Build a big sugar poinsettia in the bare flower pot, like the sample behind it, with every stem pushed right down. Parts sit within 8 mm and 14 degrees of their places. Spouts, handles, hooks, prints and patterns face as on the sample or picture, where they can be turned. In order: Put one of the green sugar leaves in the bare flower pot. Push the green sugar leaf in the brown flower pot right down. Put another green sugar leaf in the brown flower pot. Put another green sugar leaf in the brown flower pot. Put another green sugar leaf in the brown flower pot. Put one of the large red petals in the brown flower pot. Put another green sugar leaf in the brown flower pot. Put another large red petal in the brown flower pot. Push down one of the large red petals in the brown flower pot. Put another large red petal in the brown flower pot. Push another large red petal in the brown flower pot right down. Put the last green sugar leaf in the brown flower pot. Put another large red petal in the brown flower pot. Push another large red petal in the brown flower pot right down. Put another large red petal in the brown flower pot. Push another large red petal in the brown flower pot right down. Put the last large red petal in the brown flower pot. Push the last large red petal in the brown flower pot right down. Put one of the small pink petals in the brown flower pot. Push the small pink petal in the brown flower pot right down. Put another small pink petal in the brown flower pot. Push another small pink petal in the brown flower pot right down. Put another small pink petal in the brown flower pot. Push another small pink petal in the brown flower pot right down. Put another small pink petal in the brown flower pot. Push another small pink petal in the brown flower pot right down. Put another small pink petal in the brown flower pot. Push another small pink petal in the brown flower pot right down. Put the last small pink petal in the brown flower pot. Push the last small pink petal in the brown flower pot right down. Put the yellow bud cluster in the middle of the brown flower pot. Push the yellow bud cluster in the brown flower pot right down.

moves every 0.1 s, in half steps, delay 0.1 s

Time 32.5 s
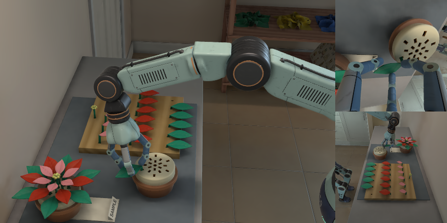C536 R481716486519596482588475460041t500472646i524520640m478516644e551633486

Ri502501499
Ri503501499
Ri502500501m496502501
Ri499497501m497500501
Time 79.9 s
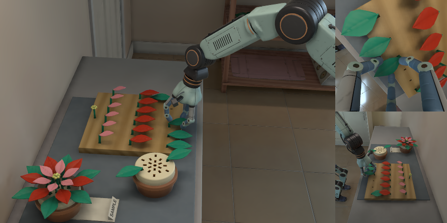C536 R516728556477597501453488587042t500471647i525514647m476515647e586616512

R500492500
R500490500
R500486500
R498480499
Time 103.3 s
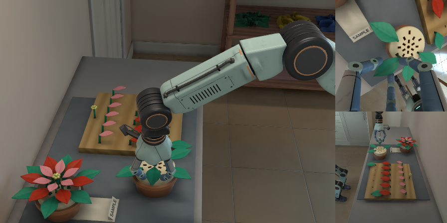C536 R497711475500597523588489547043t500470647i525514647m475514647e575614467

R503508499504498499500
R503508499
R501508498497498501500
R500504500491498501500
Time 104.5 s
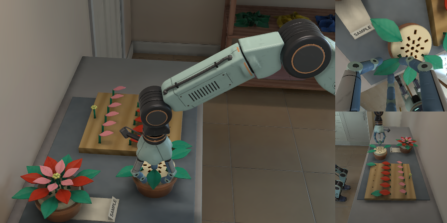C536 R497713476500599513585494552043t500470647i525514647m475514647e575614469

R499512502487500500500t500500499m504499499
R500516500m505499499
R500516500
R500514500t500501499i498499500
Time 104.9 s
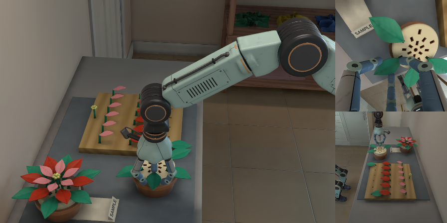C536 R497716476500600506585497552043t500469646i526514647m476515647e575615472

R500510500t500503499m504497498
R500512500m503497499
hold
hold
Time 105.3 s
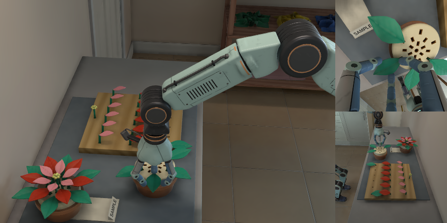C536 R497717476499600506585497552043t500468646i525514646m476514647e574615472

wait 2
R500502500t500501500m502499499
R500498500t500501500i499500500m501500500
R500496500t500498500i502501500m498501500
R500492500t500498500
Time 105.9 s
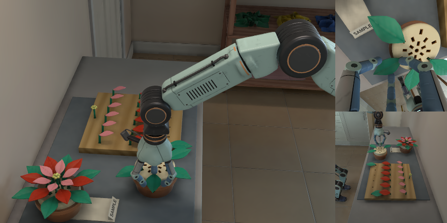C536 R497717476500600506585497552044t500468647i525514646m475515647e574615472

R499474504500502500500
R496460516499506502500i502501500m496502500
R490472556496518505500t500501500i502501500
R481496599494530506500i502501500m498501499
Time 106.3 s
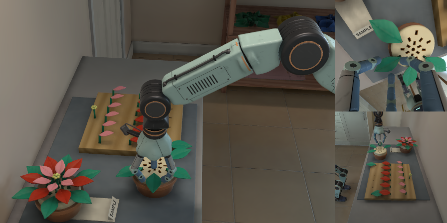C536 R497712477499600506586498550048t500466647i527515646m473516647e576613472

R476510623493538508500
R476514630493540508500i501501500
R477514628494540511500
R478516626496540511500
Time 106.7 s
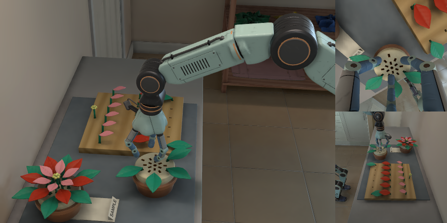C536 R492713501495600501596505526050t500467647i528516646m471517646e574618485

R480520614497536509500
R482526596499530508500
R489526566500520506500
R492522540501512504500
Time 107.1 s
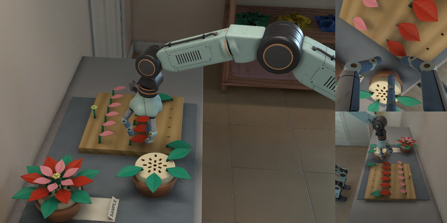C536 R487717526488599500599512500051t500467647i529517646m471517646e572629497

R495512519501506503500
hold
R500500500
hold
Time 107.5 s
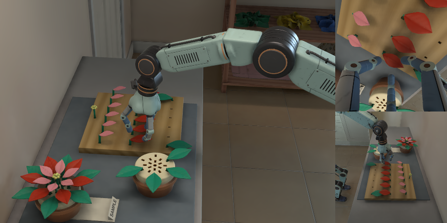C536 R485720531487599501599513494051t500467647i529517646m471517646e571633500

R501502498
R500508500500502500500t500504499i496497499m504497499
R502518501t500502500i498499500m502498500
R502524501t500503499i496498499m503498499
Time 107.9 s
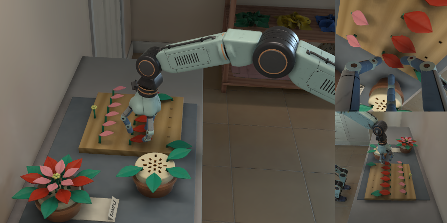C536 R485721531487599501599513493047t500469646i527516646m473516646e571633500

R500526500t500499501i501501501m499501501
R496520499t500503499i497498499m503498499
R494512500t500499501i501501501m499501501
R491504501m500500501
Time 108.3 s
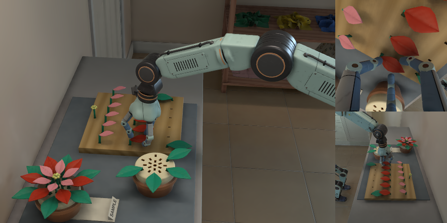C536 R485726531487599501599513493043t500471646i525515646m474515646e570636500

R490502498t500499501i501501501
hold
hold
R499500502
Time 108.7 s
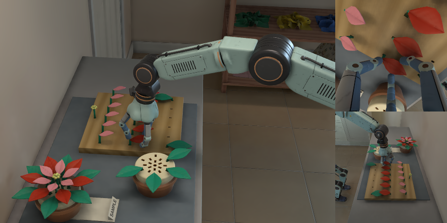C536 R484727531487599501599513493046t500470647i526516647m473515647e569639501

hold
hold
Rt500504500i498498500m503498500
hold
Rt500504500i498498500
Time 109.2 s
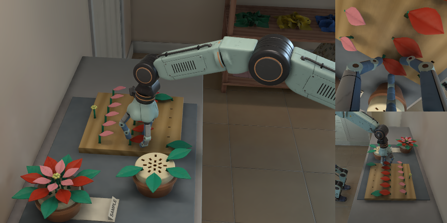C536 R483727531487599501599513493044t500470647i526515647m474515647e569639501

Rt500503500i497499500m503498500
Rm504498499
hold
Ri497500500m505499499
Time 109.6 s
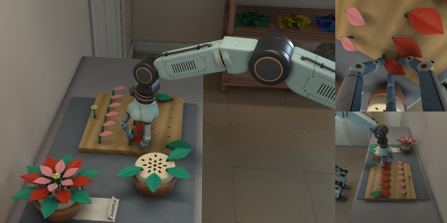C536 R484727531487599501599513493038t500475647i525514647m476513647e569639501

R500500500i496500500m505499499
hold
Ri495499499m505499499
hold
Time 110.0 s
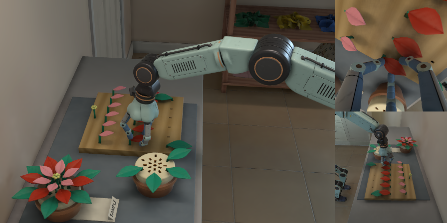C536 R484727531487599501599514493037t500475647i525514648m478513647e569639501

hold
R498498499
R498496499
R500494500
R500492500
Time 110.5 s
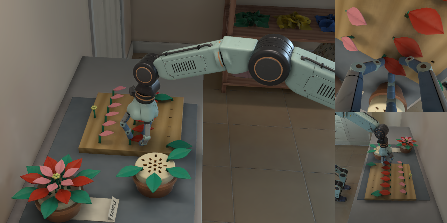C536 R483726531487599501599513493036t500475647i524514648m478512647e569639501

R500492500
R500492500
R500492500
R500494500498502499500
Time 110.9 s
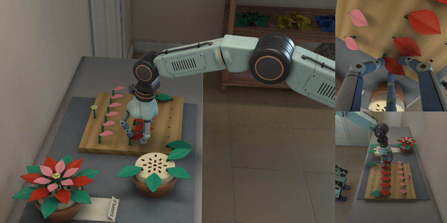C536 R483724531486599501599514493036t500475647i524514648m479512647e569638500

hold
R500500500500500500500
hold
R500500500
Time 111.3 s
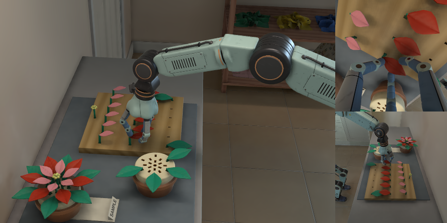C536 R483724531487599501599513492036t500475647i524514648m479512647e569638501

hold
R500498500
R500496500
R500492500
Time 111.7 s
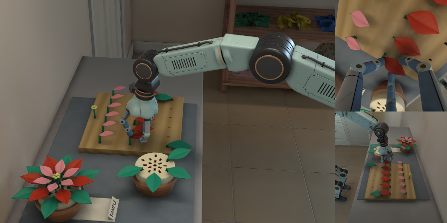C536 R483723531487599501599513492036t500475647i524514648m479512647e569638501

R500490500
R500486500
R500480500500498500500
R500466500500490500500
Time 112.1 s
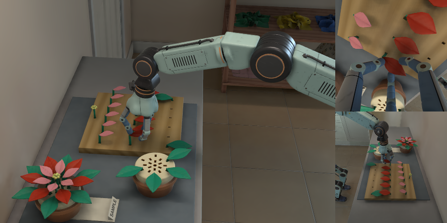C536 R483721531487599501599513493036t500475647i524514648m479512647e570637500

R503454499500478500500
R506460496500452500500
R507472492500430500500
R504480489499420502500
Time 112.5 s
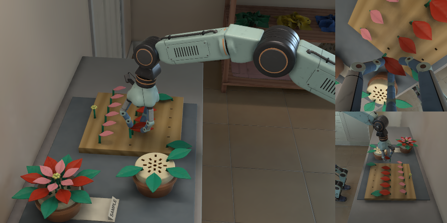C536 R484713530487599497597514519036t500475647i524514648m479512647e571633501

R502484488499416502500
R500484487500416500500
R498484487500414500500
R493484483498416499500
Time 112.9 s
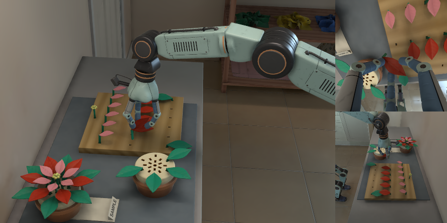C536 R485709527490599490567514572036t500475647i524514648m479512647e571634502

R492486480498418499500
R494490481500428500500
R500494487500456500500e487566500
R503498492e496528501
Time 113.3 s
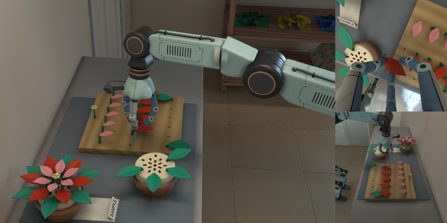C536 R484706523497599486519515597036t500475647i524514648m479512647e567650502

hold
hold
hold
hold
R499498497501490504500
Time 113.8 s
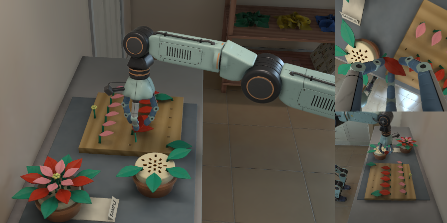C536 R484706523498599485516515598036t500475647i524514648m479512647e566654502

R503496492503482510500
R507492488506474513500
R505486481507454511500
R496486475507436509500
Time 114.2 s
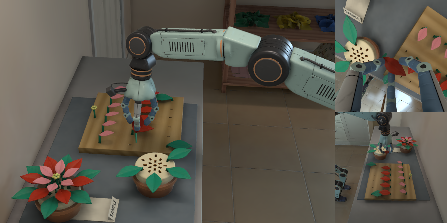C536 R484705521494599486503514599036t500475647i524514648m479512647e569637500

R494486470508426507500
R494486464509422503500
R495488460512422502500
R495492460510422502500
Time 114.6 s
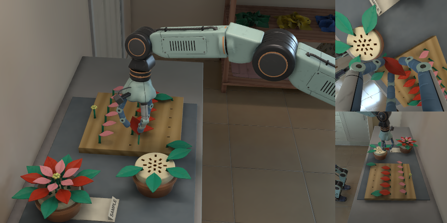C536 R484702515495599489452507587036t500475647i524514648m479512647e569633496

R496494458511422500500
R499496457510420497500
R500496453510422495500
R500498453510422495500
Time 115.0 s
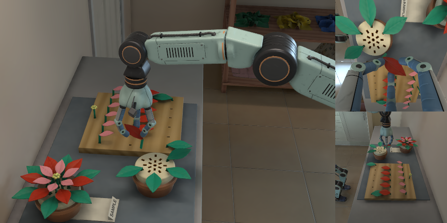C536 R483700506499600495411502546036t500475647i524514648m479512647e568633489

R503498452509422493500
R504498453508422490500
R507500451507422488500
R509502452505422487500
